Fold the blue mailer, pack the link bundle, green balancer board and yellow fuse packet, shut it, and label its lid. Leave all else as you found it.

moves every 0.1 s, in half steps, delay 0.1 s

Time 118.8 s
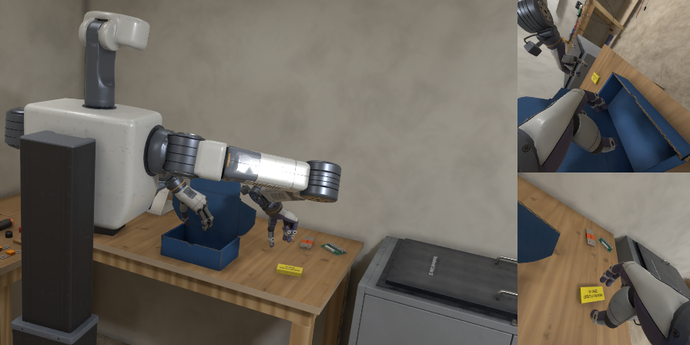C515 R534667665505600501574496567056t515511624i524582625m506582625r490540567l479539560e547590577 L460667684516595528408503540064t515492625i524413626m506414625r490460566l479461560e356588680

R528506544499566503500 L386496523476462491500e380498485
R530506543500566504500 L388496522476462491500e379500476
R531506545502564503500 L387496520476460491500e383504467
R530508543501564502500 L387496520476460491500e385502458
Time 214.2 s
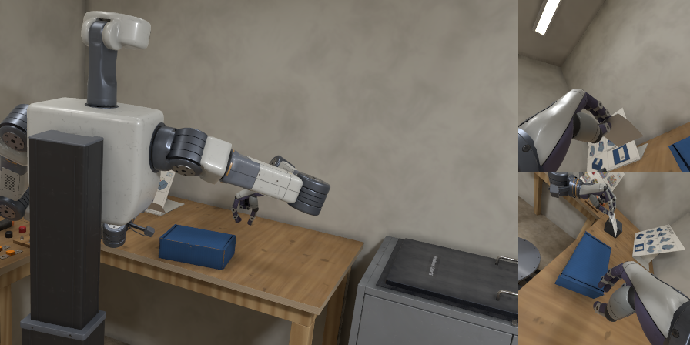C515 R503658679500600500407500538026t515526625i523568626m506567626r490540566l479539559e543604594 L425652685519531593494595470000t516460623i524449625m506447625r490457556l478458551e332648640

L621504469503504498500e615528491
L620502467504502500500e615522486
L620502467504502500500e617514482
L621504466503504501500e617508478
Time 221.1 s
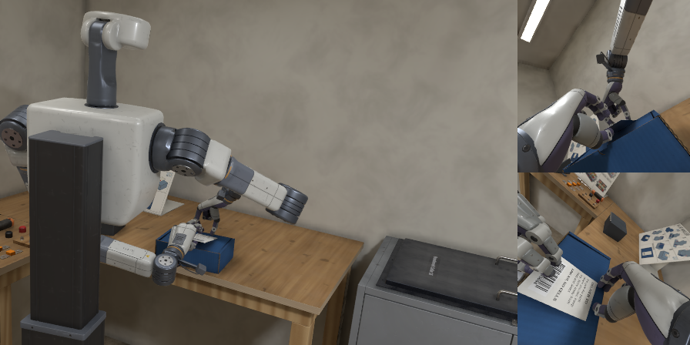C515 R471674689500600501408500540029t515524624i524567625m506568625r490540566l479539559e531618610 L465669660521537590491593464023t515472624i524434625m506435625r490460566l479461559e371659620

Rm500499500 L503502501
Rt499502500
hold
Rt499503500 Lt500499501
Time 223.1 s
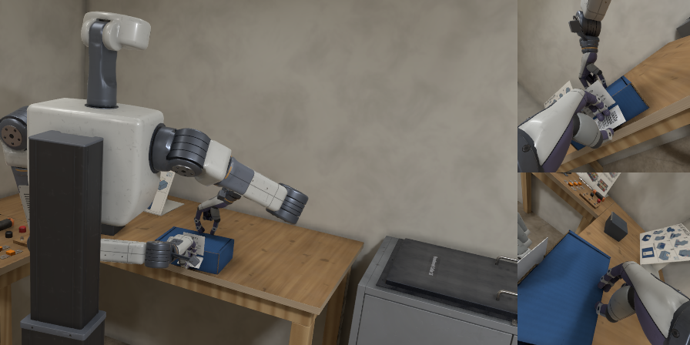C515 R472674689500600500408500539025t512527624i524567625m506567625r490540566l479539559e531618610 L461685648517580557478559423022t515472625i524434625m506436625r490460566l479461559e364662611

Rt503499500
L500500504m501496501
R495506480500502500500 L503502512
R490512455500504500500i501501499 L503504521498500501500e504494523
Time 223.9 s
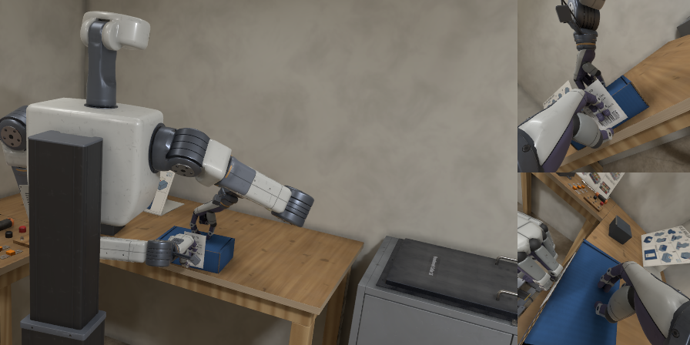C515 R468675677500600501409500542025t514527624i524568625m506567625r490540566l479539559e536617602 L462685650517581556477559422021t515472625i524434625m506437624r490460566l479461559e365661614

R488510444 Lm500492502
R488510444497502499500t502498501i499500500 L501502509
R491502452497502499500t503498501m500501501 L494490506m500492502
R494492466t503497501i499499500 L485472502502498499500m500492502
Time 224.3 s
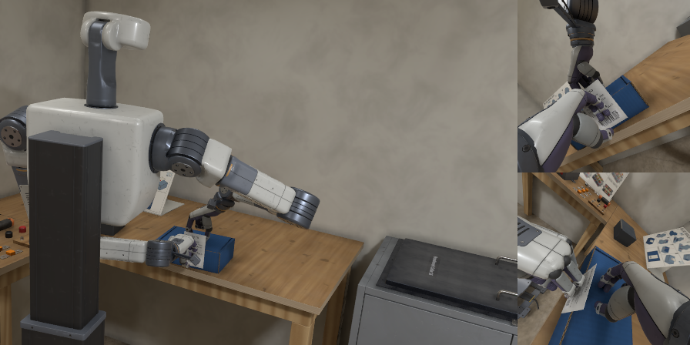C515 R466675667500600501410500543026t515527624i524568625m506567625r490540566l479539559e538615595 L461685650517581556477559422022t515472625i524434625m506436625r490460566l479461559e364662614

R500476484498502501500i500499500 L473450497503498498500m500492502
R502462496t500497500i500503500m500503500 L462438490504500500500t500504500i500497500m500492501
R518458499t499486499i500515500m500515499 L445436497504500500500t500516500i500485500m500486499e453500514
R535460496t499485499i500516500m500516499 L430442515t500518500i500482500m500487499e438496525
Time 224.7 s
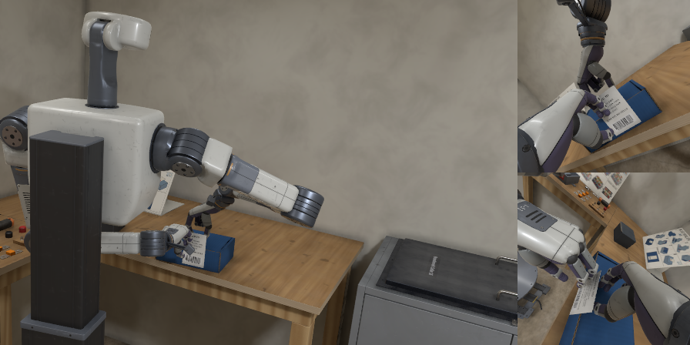C515 R467669664500600500410500544037t516521625i523572625m506573626r490540566l479539559e541612593 L454674649517579558478561424036t515477625i524429625m506423626r490460566l479461559e358662615

R558464492t499488500i500512500 L414450539m500492499e420490533
R573466490 L401456553e403484536
R581468487 L395460559e394476537
R581468487 L394460560e391468536
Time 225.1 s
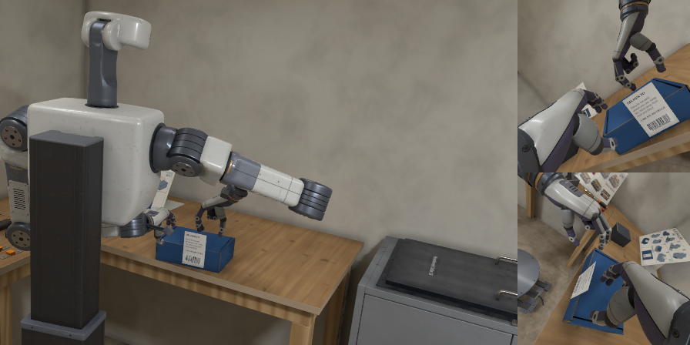C515 R480662662500600500410500544060t515509625i524584625m506584625r490540566l479539559e545603585 L435664659517579559478561424060t515490625i524416625m506415625r490460566l479461559e340659622

R581468487 L394460560e390460534
R579470488 L395460559e392452529
R556478493 L428472542e423462519
R526490497 L467488519e465482507
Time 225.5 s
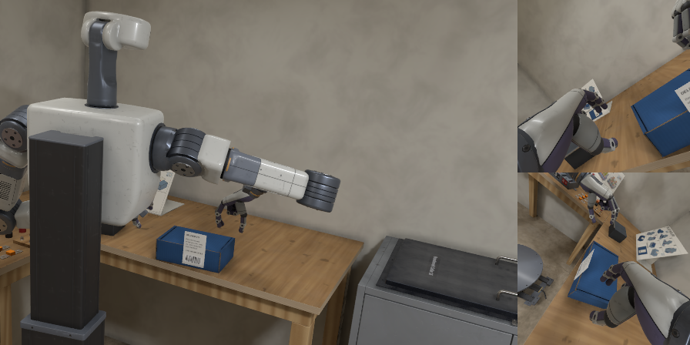C515 R495656660500600500410500544061t515509625i524584625m506584625r490540566l479539559e548595578 L416657670517579559478561424060t515490625i524416625m506415625r490460566l479461559e320650628

hold
hold
hold
L500500500
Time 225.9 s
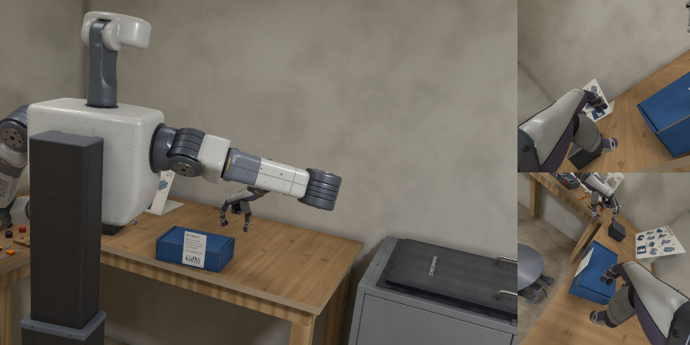C515 R496656660500600500410500544061t515509625i524584625m506584625r490540566l479539559e548595577 L415657670517579559478561424060t515490625i524416625m506415625r490460566l479461559e319650628

hold
L499500498
R500502500 L499500498
hold
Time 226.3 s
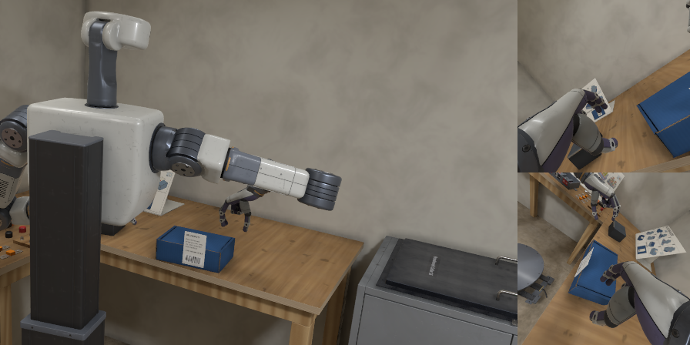C515 R496656660500600500410500544061t515509625i524584625m506584625r490540566l479539559e548595577 L415657670517579559478561424060t515490625i524416625m506415625r490460566l479461559e319650628

hold
hold
R487502501496522509500t500509500i500491500m500491500 L521510500493504495500t500497500i499501500m500501500
R474504499493542516500t500512500i500488500m500488500 L543518498483508491500t500492499i499504500m500504499r500500499l500500499
R467506496491554519500t500512500i500488500m500488500 L556520497478510490500t500496500i500502500m500502500r500501500l501500500
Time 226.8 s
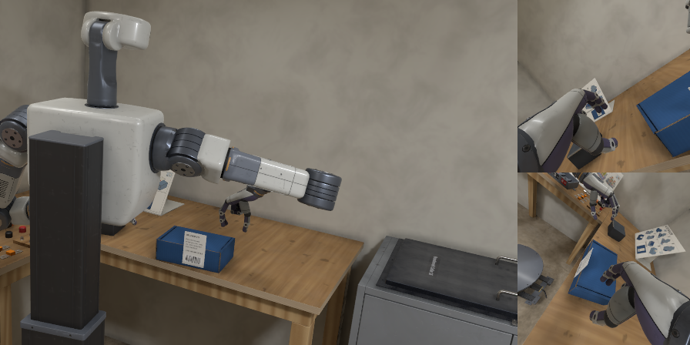C515 R494656660496600499415498552051t515513625i524579626m506580625r490540566l479539559e548595576 L418658670519581556478559422058t515489625i524416625m506416625r490460566l479461559e322651628

R467506496490556522500t500509500i500495500m500495500 L558520496477510488500t500491499i500505500m500505499r500500498l501500499
R467506496491556524500t500504500i500495500m500495500 L558522496477508488500t500503500i500499500m500500501r500500501l500500501e536508514
R466504494492556521500t500500499i500499500m500499500 L556522497477508488500i500499500
R466506494492556521500t501507498i500495499m500496499r500500499 L556522497477510488500m500498500
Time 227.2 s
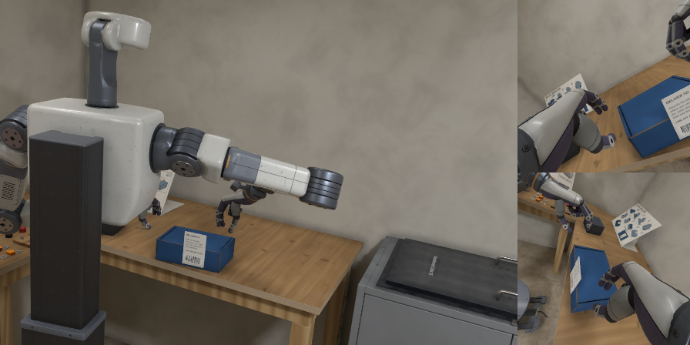C515 R487658659481598496441491580032t515523625i524570626m506570625r490540566l479539559e548592572 L429662668529586541477548415050t515484624i524419625m506419625r490460565l479461559e329653630

R465506495490558522500t500501500i500499500m500501500r499500500 L555524498479510487500
R465506495490556522500t500507499i500496499m500497499r500500499l500500499 L550524498482508490500
R464506493490556522500t501513497i499494498m500494498r500500497l500500497 L546524499484506493500t500501500
R464506493490558522500t500499500i500501500m500501500r500500501l500500501 L538526501491504496500
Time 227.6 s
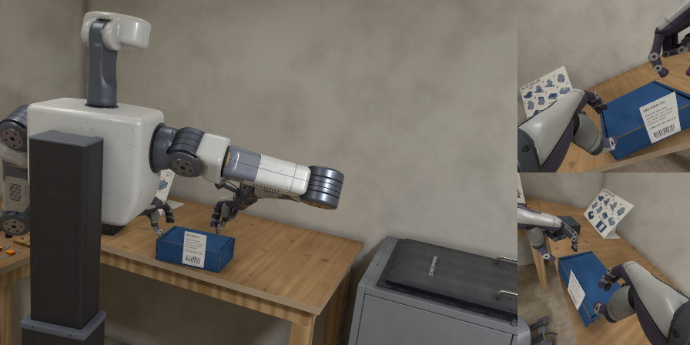C515 R479659658466594500477491597024t515528624i523566625m506568624r490540566l479539559e548593570 L440667667537589527475537411055t515488624i524418625m506418625r490460566l478461560e336654631

R466506494490558522500m500502501r500500501 L532528502496502498500e521504504
R466506494492558521500m500503502l500500502 L526530505
R467504496493554520500 L524526505
R480502498495536515500 L515518503
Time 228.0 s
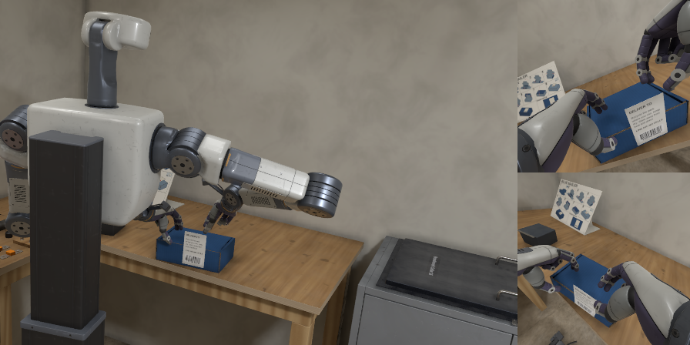C515 R473660657456589508512497599027t515527624i523568625m506569625r490540566l479539560e547598570 L446672668539589524475535410055t515488624i524418625m506418625r490460566l478461560e339655631

hold
hold
hold
hold
hold
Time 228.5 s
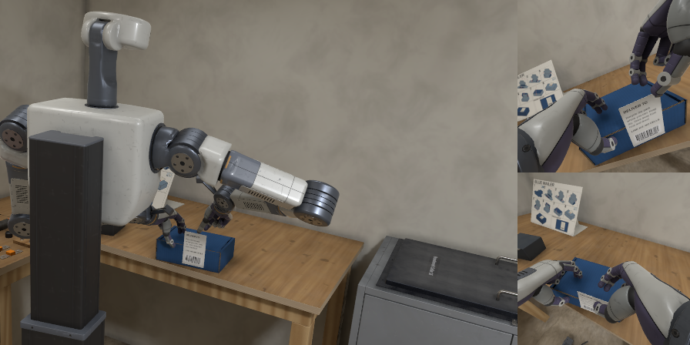C515 R470660657452586514527500596028t515526624i523568625m506569625r490540566l479539560e546603570 L448674668539589524475535410055t515488624i524418625m506418625r490460566l478461560e341656631

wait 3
R495512503t500502500m500498499 L501506502
R489524504t501512498i500495499m500494498r500500498l500500498e493522511 L500512504
R484530505t500503500i500499500m500498500r499500500l501500500 L500514504
R482530506t501512497i499494499m500494499r500500498l500500498 L500514504
R484530505t500499500i500500501m500500501r500500501l500500501 L502514503
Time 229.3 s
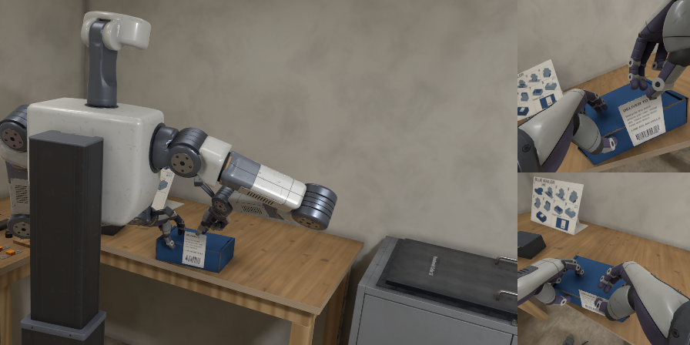C515 R468664658452586514527500596018t516532623i523566625m506565625r490540565l479539559e544608572 L448677669539589524475535410055t515488624i524418625m506418625r490460566l478461560e340656630

R483528503t501508498i500496499m500496499r500501498l500500499 L502512503
R489518502t499492502i501502501m500503501r500500501l500500501 L502508503
Rr500500501 L501508502
Ri500502501 Lm500500501
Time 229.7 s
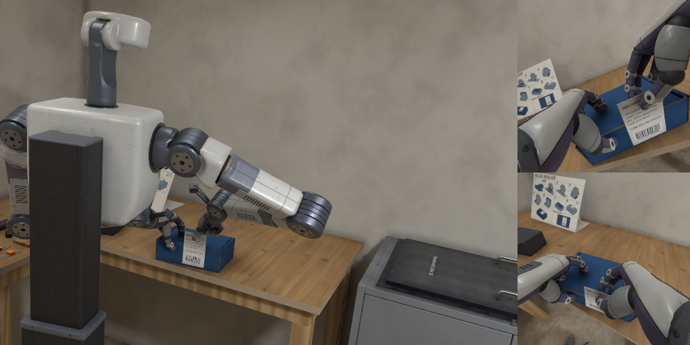C515 R465669658452586514527500596011t516536622i523563625m506562624r490540564l478539559e543612573 L449678669539589524475536410056t515489624i524418625m507418624r490460566l478461560e340656630

Rr500500501
hold
R501500502 Lm499501502
Lt500499501
R502500503
hold
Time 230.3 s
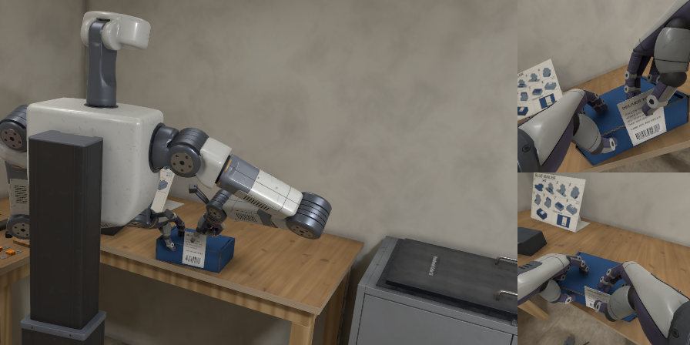C515 R465669658452586514527500596022t515529624i524565626m506565625r490540566l478539559e543612573 L449678669539589525475536410056t515489625i524418625m506418625r490460566l478461560e340656630

hold
Lt501498500
Lt501500499i500501500
Lt500496499i500503500m500504500r500500499l501500499
Rt500505500i500495500m500495500 Lt500491499i500505500m500506499r500500497l501500497
Lt500493500m500505499
Ri500494500m500495500 Li500503500m500506500r500500497l501500497
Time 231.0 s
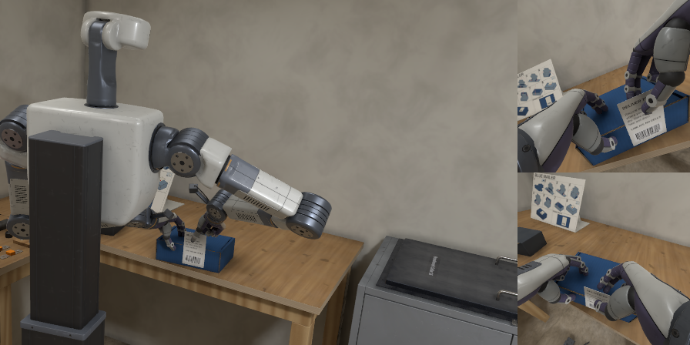C515 R465669659452586514527500596017t515531624i524563626m506563625r490540566l478539559e542612573 L449678669539589525475536410053t515488624i524422625m506418625r490460564l479461558e340656630

Rt500504500i500494500m500495500 Lt500496500i500501500m500505500r500500497l500500498
Ri500494500m500495500 Lt500497500i500499500l500500498
Rt500504500i500494500m500495500 Lt500498500m500504500r500499499l500499499
Rt500504500i500494500m500495500 Lt500499500
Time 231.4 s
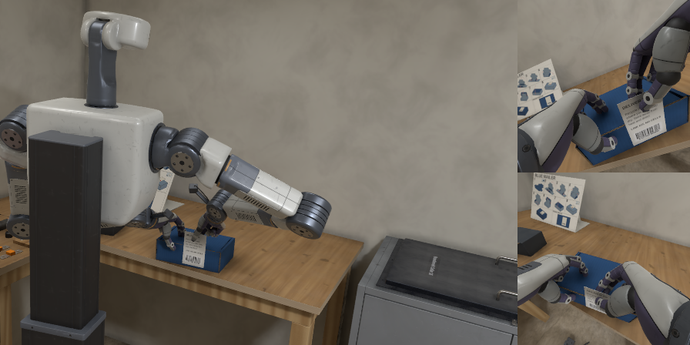C515 R465669659452586514527500596005t515536624i524555626m506556625r490540566l478539559e542612573 L448678669539589525475536410053t515488625i524423625m507418625r490460561l479460555e340656630

Rt500504500m500495500 Li500499500r500499501l500500501
Rt500504500i500497499m500496500 Lt500499500r500500502l500501502
R501502502t500501500i500496499m500499500
Rt501506498i499495498m500498498r500500499l501500499 Lt500499500r500500502l500500502
Rt501512496i498493498m499495497r500500497l501500497 Lm500503500
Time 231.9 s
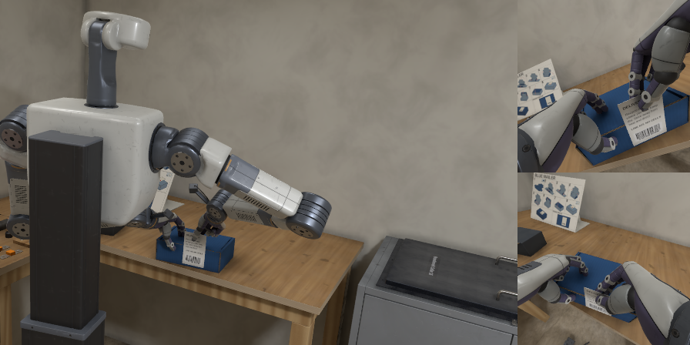C515 R465669659452586514527500596000t515538625i524551626m506552625r490540566l478539559e543612573 L448678669539589525475536410054t515488625i524422625m507418625r491459563l479461557e340656630

Rt501514494i497492497m499494496 Li500499500
Rr500500497l501500497 L501508502
R500502496503500498500t502514495i497491497m500495498r500500497l501501498 Lr500500501
R498504485510500497500l501501498
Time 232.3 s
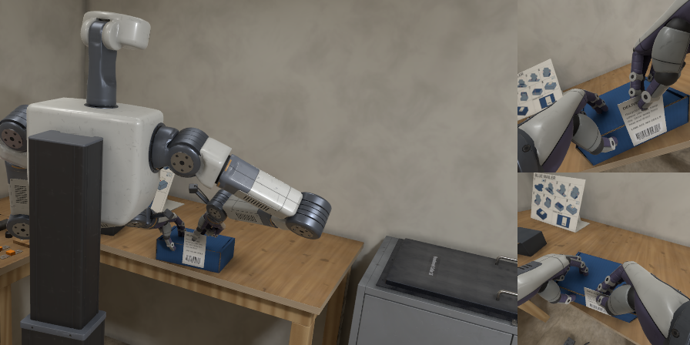C515 R465669659452587514527499596000t515539624i523550626m506551624r490540562l479539556e542612573 L448678669539589525475536410054t516489625i524421625m507418625r491459564l479460558e340656630

R496508477514500496500i498492497r500500497l500500498 Lt499499500
R495510475516500495500l500500498 Ll500500501
R494514478513500495500t502515495i499494498r500501497l500500498
R496516481511500496500
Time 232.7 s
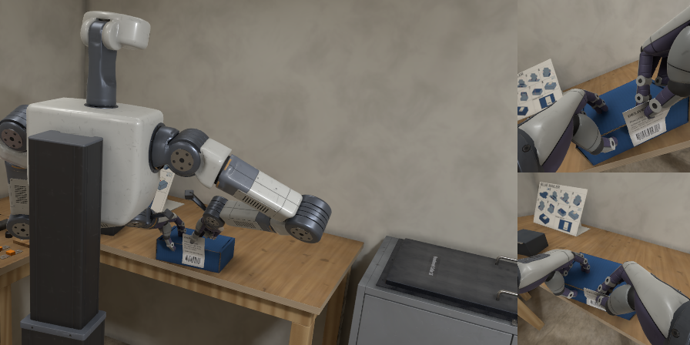C515 R464670654454586522527490596000t515539624i523549625m506550625r490540559l479540553e542613569 L448678669539589525475536410054t515489625i524421625m507418625r491459565l478460558e340656630

R495514484510500497500t501515495l500501498 Lt500499500
R495512484506500499500i498493497r499501498
R495512484504500500500
R495510487504500500500
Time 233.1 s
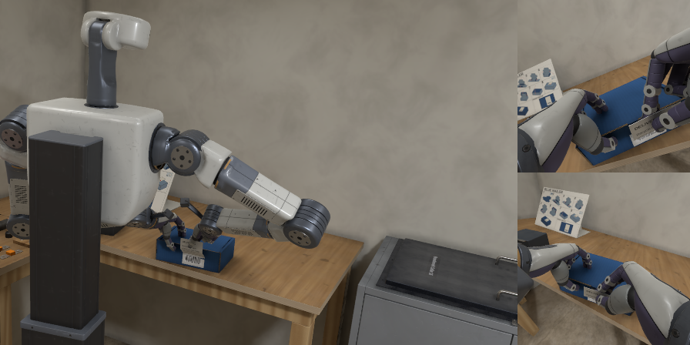C515 R463672651456586527527484595000t515539624i525550626m506550625r490541556l478541551e541615564 L448678669539589525475536410054t515489625i524421625m507418625r491459565l478460559e340656630

R496508489i497492497r500502499l500501500
hold
hold
hold
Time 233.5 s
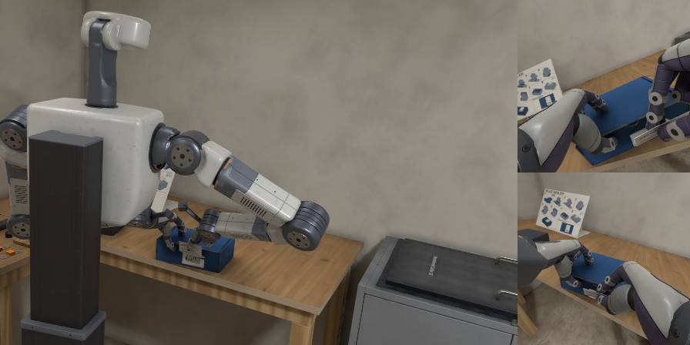C515 R463673649456585528527482595000t515539624i524550626m506551625r490543556l478542551e540615562 L448678669539589525475536410054t515489625i524421625m507419625r491459565l478460559e340656630

R499504494500500500500
R497508488502500499500e500500496
R494510482e499500494
R494510482503500501500
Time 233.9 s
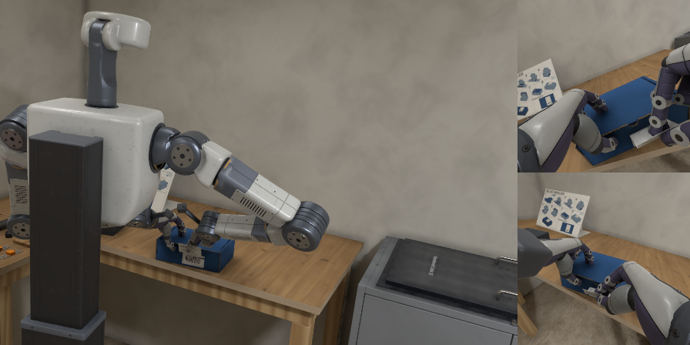C515 R462674648457585529527481595000t515539624i524549625m506552625r490543556l478542551e540615562 L448678669539589525475536410055t515489625i524421625m507419625r491459565l478460559e340656630

R493508481503500501500m499493496
R495508480503500501500
R497506488502500499500
R501504497
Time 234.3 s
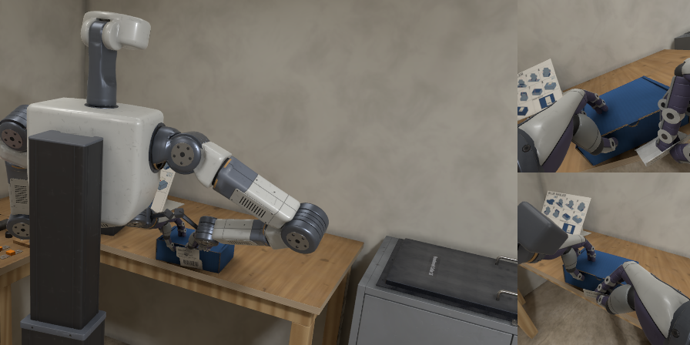C515 R461676644457585531527479594000t514540624i524550626m506552625r490543556l478542551e539616559 L448678669539589525475536410055t515489625i524421625m507419625r491459565l478460559e340656630

hold
hold
hold
R502490503486500504500
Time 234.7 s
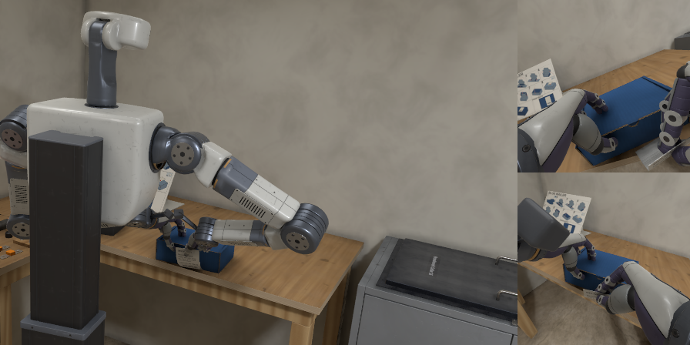C515 R461676644457585531527479594000t514540624i524550626m506552625r490543556l478542551e539616559 L449678669539589525475536410055t515489625i524421625m507419625r491459565l478460559e340656630

R503480505472500507500
R502472508464500510500
R501474506462500511500
R500474504462500511500
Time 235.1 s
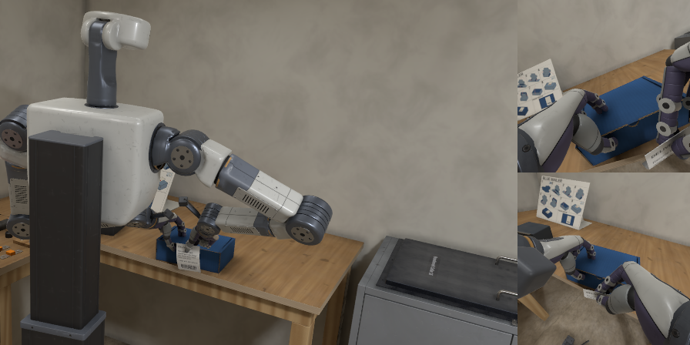C515 R461671644452587513528501596000t514540624i524550626m506552625r490543556l478542551e543611566 L449678669539589525475536410055t515489625i524421625m507419625r491459565l478460559e340656630

R502472503462500511500
R503466510462500511500
R505460516462500511500t503513495
R505452525465500511500
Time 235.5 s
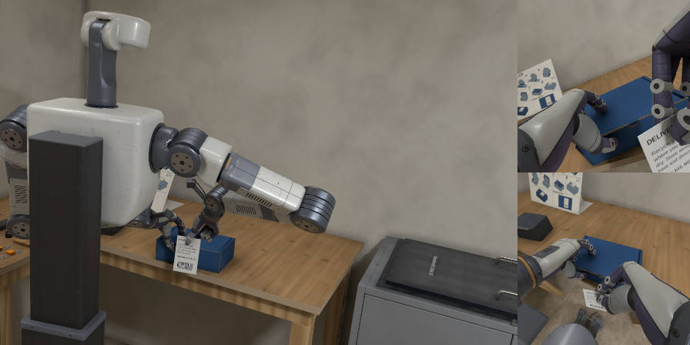C515 R462665645446584491527527592000t514540624i524550626m506552625r490543556l478542551e544607573 L449678669539589525475536410055t515489625i524421625m507419625r491459565l478460559e340656630

R509444532465500511500
R511444538467500510500
R512448544470500508500
R511462551476498507500
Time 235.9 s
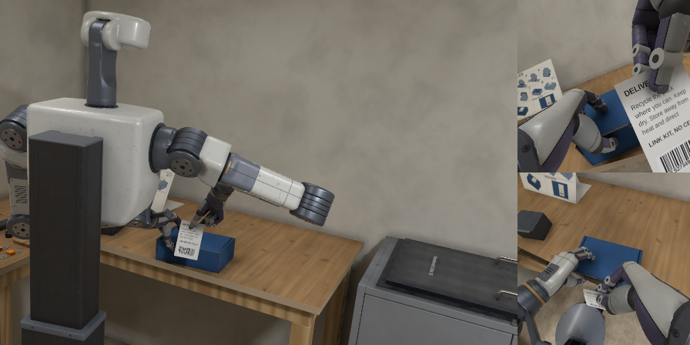C515 R463654651441576474525548584000t515540624i524550626m506552625r490543556l478542551e544607583 L449678669539589525475536410055t515489625i524421625m507419625r491459565l478460559e340656630

R514474559482498506500
R517488569
R520498574494500501500
R520504574
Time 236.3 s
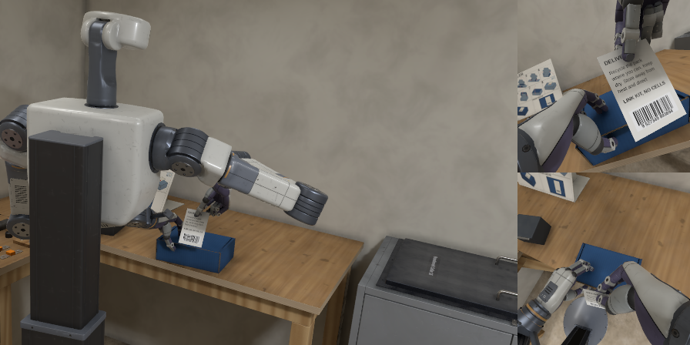C515 R467650664439572467522556580000t515540624i524550626m506552625r490543556l478542551e541611594 L449678669539589525475536410055t515489625i524421625m507419625r491459565l478460559e340656630

R518504571497500502500
R511502547
hold
R501502502
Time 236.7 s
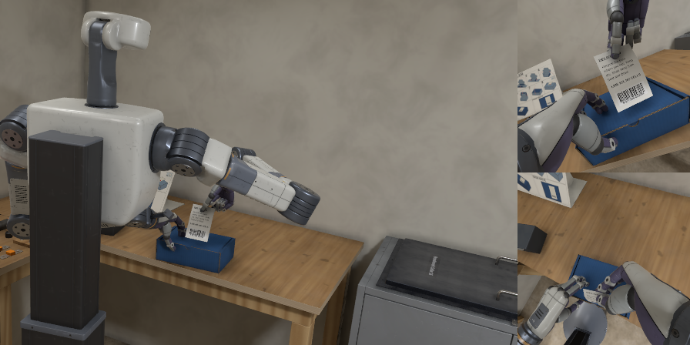C515 R469650673438571465522558579000t515540624i524550626m506552625r490543556l478542551e538613600 L449678669539589525475536410055t515490625i524421625m507419625r491459565l478460559e340656630

hold
hold
hold
R503512510487508498500e496498516 L498488497498500504500t500497500i500501500
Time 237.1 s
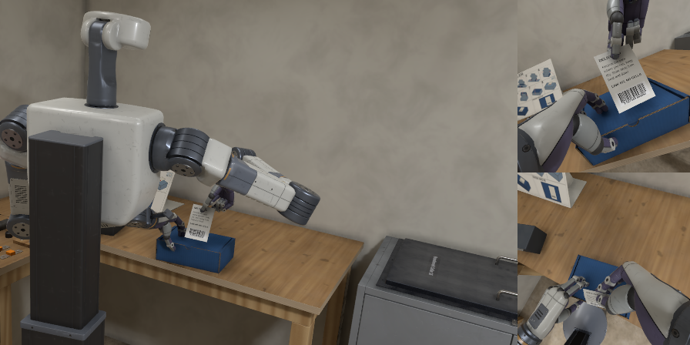C515 R469650673438571466522557579000t515540624i524550626m506552625r490543556l478542551e538613600 L449678669539589525475536410055t515490625i524421625m507419625r491459565l478460559e340656630

R506522515476514498500 L493470492499500505500t500489499i500504500m499507500r499500499l501500499
R507530519471516498500 L496458493498500508500t501478497i499510499m499511498r499500497l501500498
R507532519475512501500 L496466498494500510500t502468492i499516497m499516496l501500497
R507532519480506502500 L501476502491498512500t502471492i499516497m500515496r500500497e526492524
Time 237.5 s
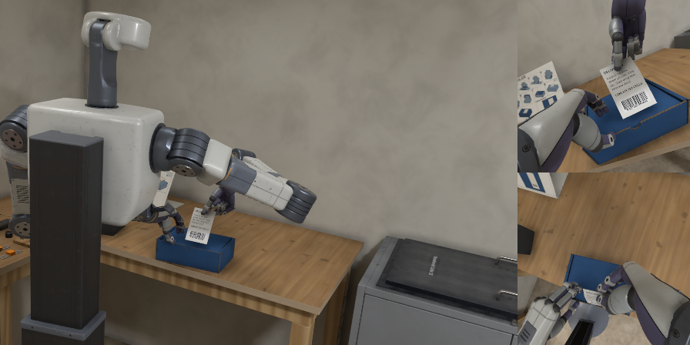C515 R470654676436566461529568567000t515540624i524550626m506552625r490543556l478542551e536614605 L448672668535590524473534410032t516475623i523428625m506428624r490459563l479460557e341656631

R507532519485502502500 L504486507487498514500t502479493i499514497m500514497r500500497l500500498
R506534522489500502500t504514495i497491497 L508492509484498516500t501488496i499511498m500511498l500500498
R508532525492500502500 L507494512484498516500t498517507i501493503m500494504r500500505l500501504
R507530524 L506494510484498516500t498513506i501496502m500494504r500500502l500500501
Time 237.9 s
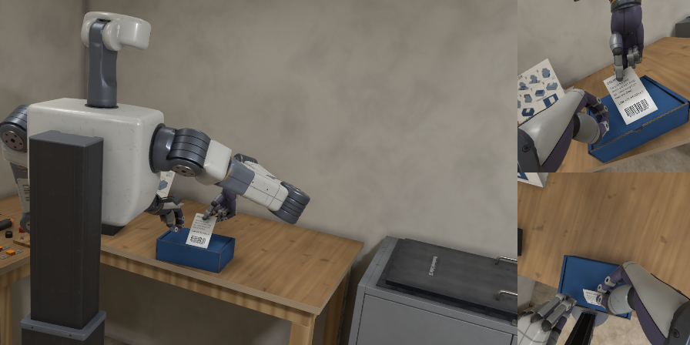C515 R471661680434560455528576559000t515540624i524549625m506552625r490543556l478542551e531617611 L448670669525596514472521406000t517453618i523441623m506443621r490460561l479461556e349654637

R505528520502500499500 L506494510486498515500t498517506i501494502m500492504r500500504l500500503
R504518511 Lr500500502l500500502
L501498502498500504500l500500502
Ll501500501
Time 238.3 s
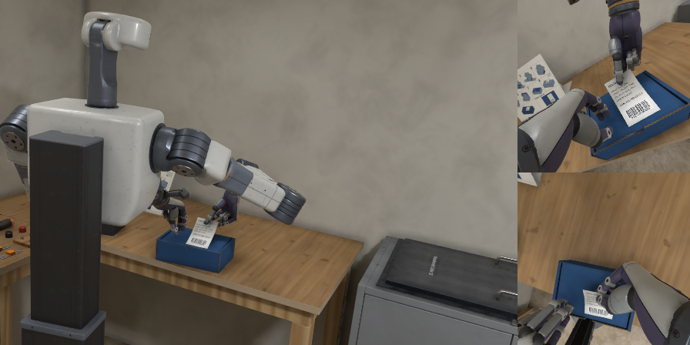C515 R472665683434560455528575560000t515540624i524549625m506552625r490543556l478542551e529618613 L449669670518598508471513405019t515470624i523436625m506436625r490460565l478461559e354652639

Lr500500501
R500504500i498493497 L507500500499500503500
R501512502504500500500 L527500498497498511500
R499518503506500499500 L545500497494498517500
